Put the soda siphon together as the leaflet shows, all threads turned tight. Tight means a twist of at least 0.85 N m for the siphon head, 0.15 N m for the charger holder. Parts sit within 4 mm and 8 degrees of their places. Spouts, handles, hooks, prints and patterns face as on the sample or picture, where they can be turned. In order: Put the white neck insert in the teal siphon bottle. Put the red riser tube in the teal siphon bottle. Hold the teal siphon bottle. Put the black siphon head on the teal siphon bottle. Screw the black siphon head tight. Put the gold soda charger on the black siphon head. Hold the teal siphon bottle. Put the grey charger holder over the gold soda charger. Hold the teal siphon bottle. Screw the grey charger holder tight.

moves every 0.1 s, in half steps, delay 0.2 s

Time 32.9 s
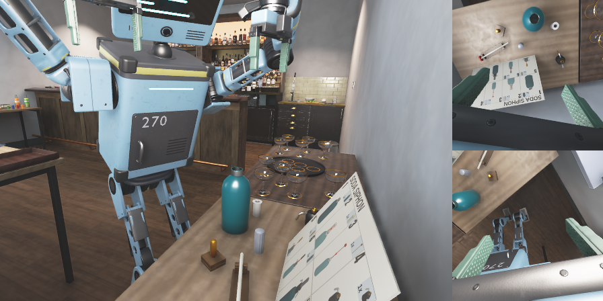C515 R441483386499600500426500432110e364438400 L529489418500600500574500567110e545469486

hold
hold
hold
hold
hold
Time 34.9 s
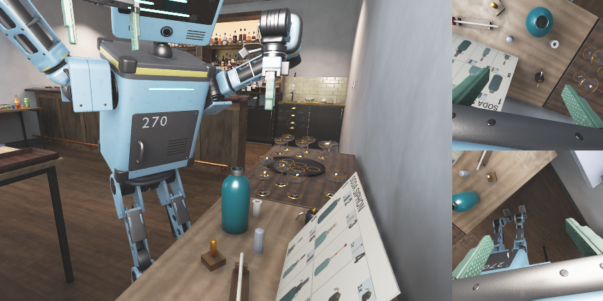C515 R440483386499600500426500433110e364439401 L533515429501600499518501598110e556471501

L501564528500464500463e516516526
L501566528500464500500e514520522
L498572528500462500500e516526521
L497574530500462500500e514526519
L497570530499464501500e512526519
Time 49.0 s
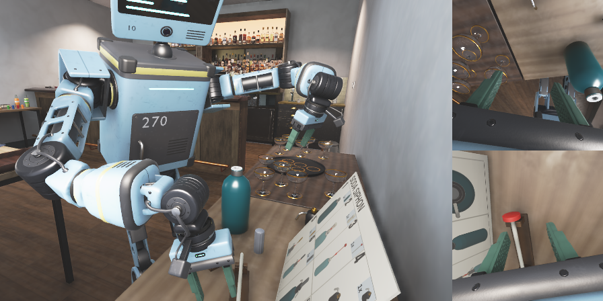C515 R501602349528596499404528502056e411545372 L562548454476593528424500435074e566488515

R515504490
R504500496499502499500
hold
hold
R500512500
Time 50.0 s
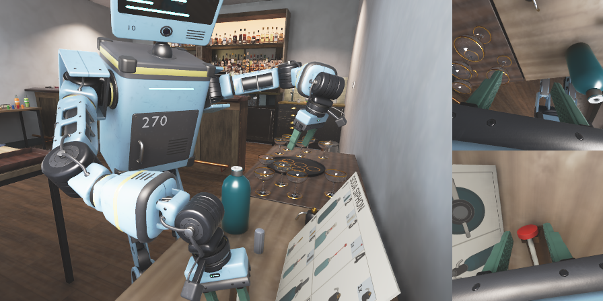C515 R508610345530595496405531510047e421545376 L563548455476593528424500435074e566488515

R504512499500500500500 L500498500
hold
hold
R499500499500500500460
R499500499500500500460
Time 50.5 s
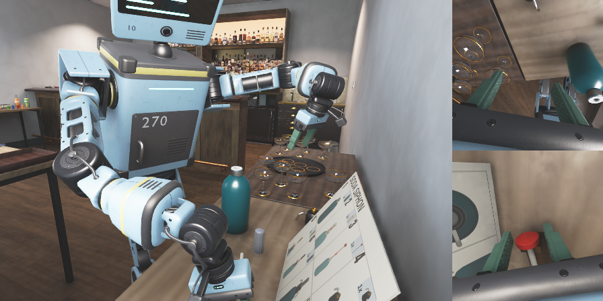C515 R509614345530595496405531510047e425546379 L563548455476593528424500435074e566488515

R500500500500500500463
hold
hold
hold
R500486500
R500470500496498498500
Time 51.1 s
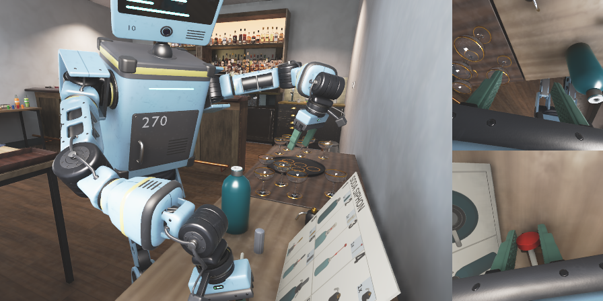C515 R509615344530595496405531510032e425546379 L563548455476593528424500435074e566488515

R500446503492496497500
R498426510488494495500
R497410521479490492500
R495406534471486488500
R495404542468484488500e449480476
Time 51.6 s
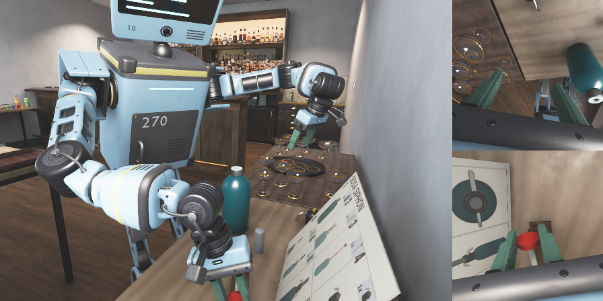C515 R509601346534594490406534504032e419544375 L563548454476593528424500435074e566488515

R496402544468482488500e459474478
R497402545468482488500e471476483
R497404548469484490500e480478486
R500402551469484490500e489476488
R501404552468484488500e496476490
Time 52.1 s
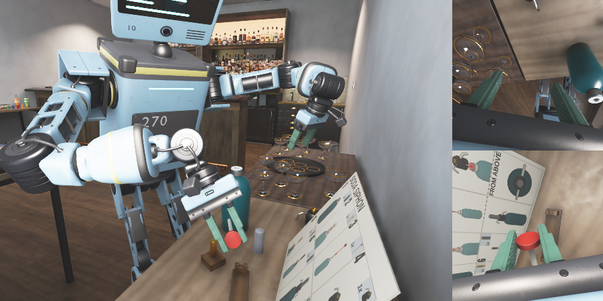C515 R507575358548583470412542478032e406539368 L563548455476593528424500435074e566488515

R504406555470484487500e506476492
R507408558471484488500e515476492
R508406560468484488500e523474496
R509408561468484488500e529470496
R509410564469484490500e536468498
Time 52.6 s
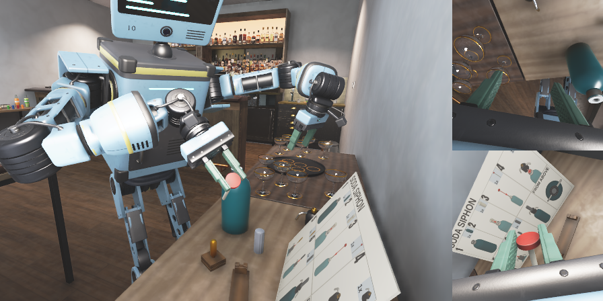C515 R508548373562565456423542452032e406533366 L563548454476593528424500435074e566488515

R510412566469484490500e541468501
R510414569470484487500e545466503
R509420573470484487500e548464506
R510430577468484488500e552466510
R511436581468484488500e554466516
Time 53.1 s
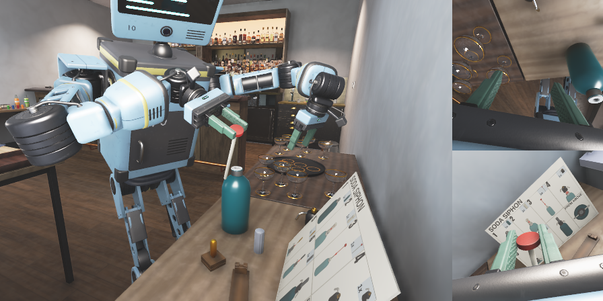C515 R510524392576543451436533430032e416524366 L563548455476593528424501435074e566488515

R509452586468484488500e558472520
R509466591470484487500e561476526
R509484600470484487500e568482534
R508494602468484488500
R506506597472486490500
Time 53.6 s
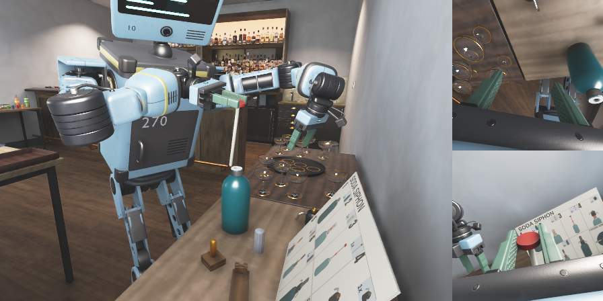C515 R512510415587518454452517414032e431516371 L563548454476593528424501435074e566488515

R505506584476488492500
R504506561483492493500e543490534
R503504540489494497500
R503504519
R501502504
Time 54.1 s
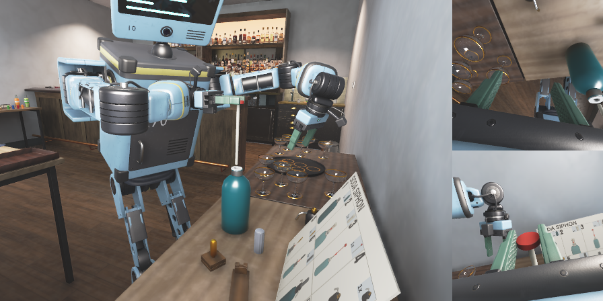C515 R513511437593501462462501407032e448513382 L563548455476593528424500435074e566488515

hold
hold
R500508497
R500518494
R500528494
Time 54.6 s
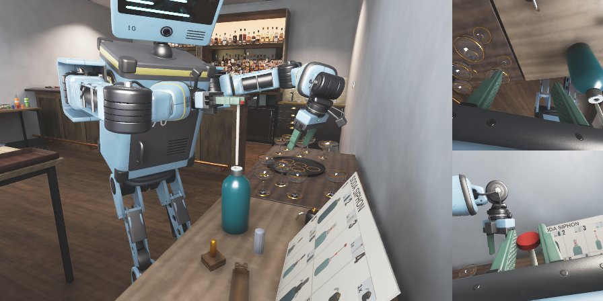C515 R513512438593501463463500407032e449513383 L563548454476593528424500435074e566488515

R500534497
R500550500e496522501
R500566500e494528503
R501578499e493538504
R501582499e493542504
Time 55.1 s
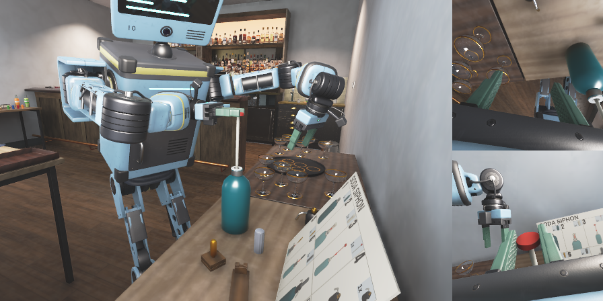C515 R513522438593500463463500407032e448517383 L563548455476593528424500435074e566488515

R501584499499500499500e493544507
R500584500e491544508
R500584500e485550508
R501582499e475566509
R500574497
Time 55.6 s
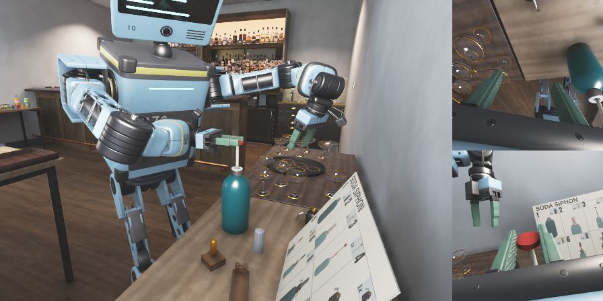C515 R513545438593500463463499407032e446529384 L563548455476593528424500435074e566488515

R499560499e475550509
R500542500e477540507
R500528500e481530506
R501512499
hold
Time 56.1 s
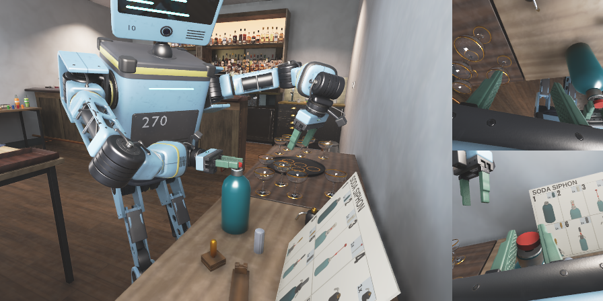C515 R513562438593500463463500407032e439543386 L563548455476593528424500435074e566488515

R500500500
hold
R500500500500500500522
hold
hold
hold
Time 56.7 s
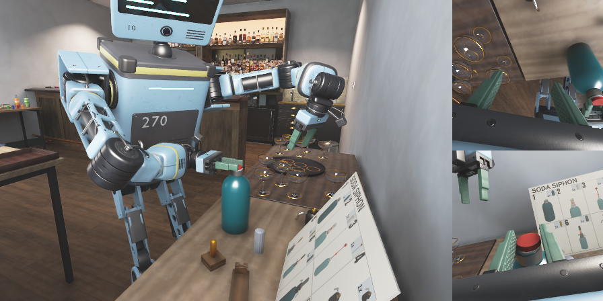C515 R513562437593500463463500407043e438545387 L563548455476593528424500435074e566488515

hold
hold
R493496504500500500540 L496512498499496499500
R483492508501498501540 L493526495497490497500
R465492512500494503540e478512490 L489546494497484494500
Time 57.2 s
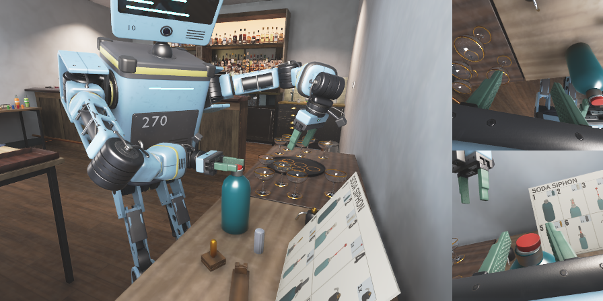C515 R513562438593500463463500407054e438545387 L563548454476593528424500435074e566488515

R452496516500490503539e462522488 L488560492498478491500e503514500
R445518517501484504500 L496566490495472488500
R444542512503478506500 L509560486494468487500
R454566506503476506500e449498470 L518554487494466487500
R467578500503476506500 L525550489494466487500
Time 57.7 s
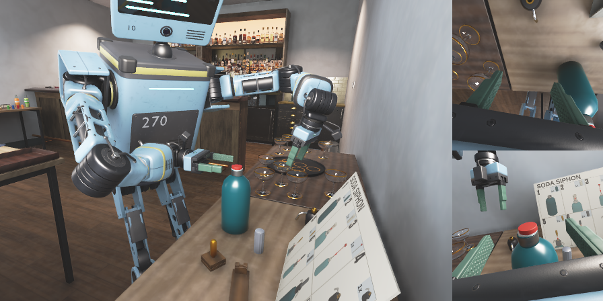C515 R501564441596504473473499404110e431548384 L561563452479596520439504421074e567492515

R485576495501482504500e450514486 L528548489494466487500
R498564491500490503500e458522498 L530548489494466487500
R505544493 L533552489492466485500
R506526495 L535558491492466485500
R504514496 L536568492494468487500
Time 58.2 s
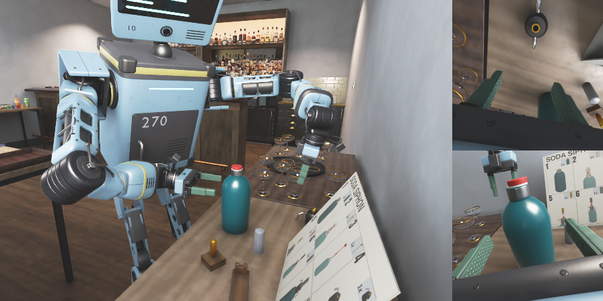C515 R495582440599508488488500401110e418551379 L569576449486599509468505405074e567497516

L536572492494468487500
L532572493495470488500
L530564495495474488500
L523548496498482491500e496516487
L514530498497488494500e498508489
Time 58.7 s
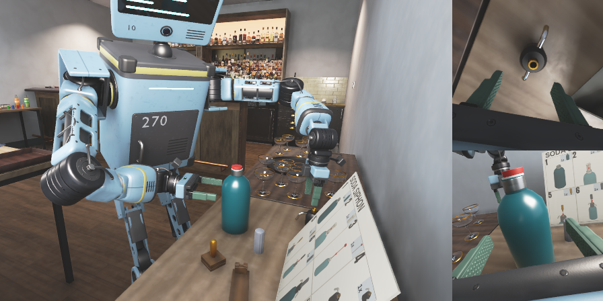C515 R496585440599508488488500401110e417552379 L578595447496600502498502400074e567505514

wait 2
L500500500
hold
R501500501 L500502500
R512504505501498501500 L500512497
R527508506 L502526496500500500491
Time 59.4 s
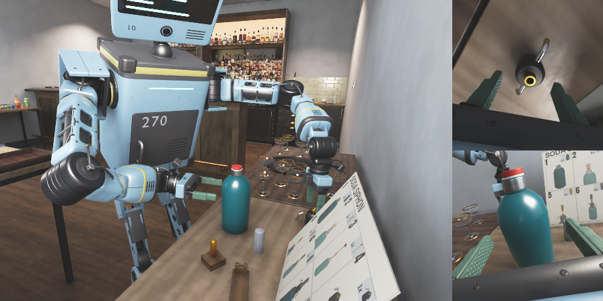C515 R496585440599508488488500401110e417552379 L581601446500600500506500400074e567508512

R540510502e528500510 L500540494
R550512499e533498510 L502548496
R554510495e532496512 L501544499
R551508494 L500532500
R541506495 L500516500
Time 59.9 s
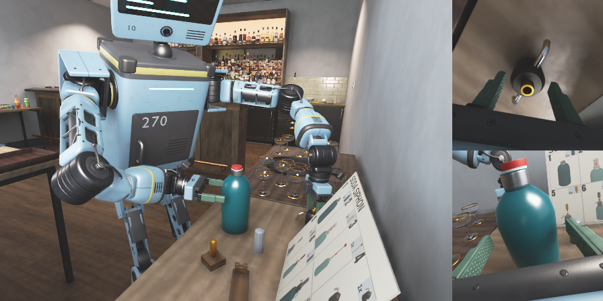C515 R504587441599508489489501401110e422552381 L581609445500600500506500400065e566513509

R531508496
R517504498
hold
hold
R500500500500500500460 L500500500500500500460
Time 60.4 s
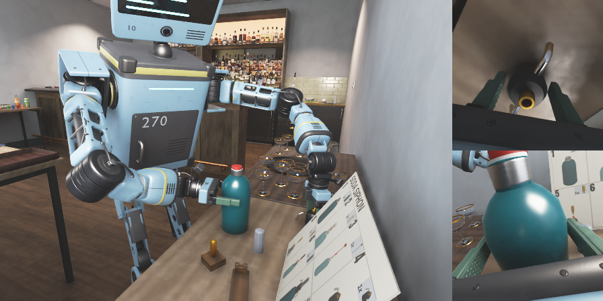C515 R514589440599508489489500401110e427552384 L581613445500600500506500400065e565516508

R500500500500500500460 L500500500500500500460
R500500500500500500460 L500500500500500500460
R499500501500500500490 L500500500500500500460
R499500501500500500490 L500500500500500500490
R500500503500500503490 L500500500500500500490
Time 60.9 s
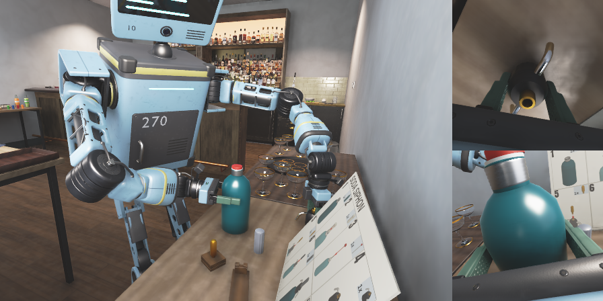C515 R514589439599508489489500401094e427552384 L581613445500600500506500400052e565515508

L500500500500500500490
R499500501500498500500
hold
hold
hold
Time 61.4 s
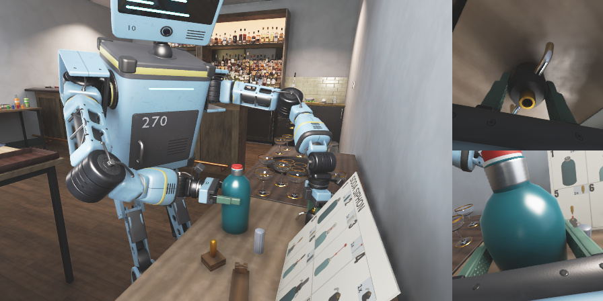C515 R514589439599508489489500401094e427552384 L581613445500600500506500400052e565515507

L500488500500502500500
L497472500500504500500
L489454497499512499500
L478444493500520500500
L467438490500528500500
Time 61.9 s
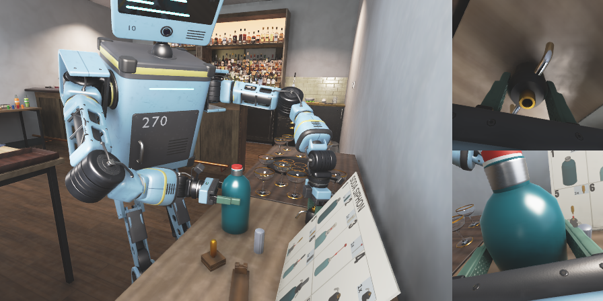C515 R514589439599508489489501401094e427552384 L581610445500600500504500400052e566514508

L455436486500534500500
L451434487500536500500
L450432486500536500500e499456499
L450432486500536503500
L447432486501538501500
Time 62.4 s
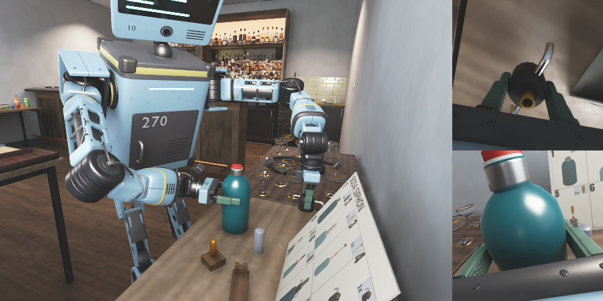C515 R514589439599508489489501401094e427552384 L571594442501600500477500403052e567504511

L444430486500538500500
L441426485500536500500
L440424487500536503500
L439422485501536501500
L434422486500536500500e486454481
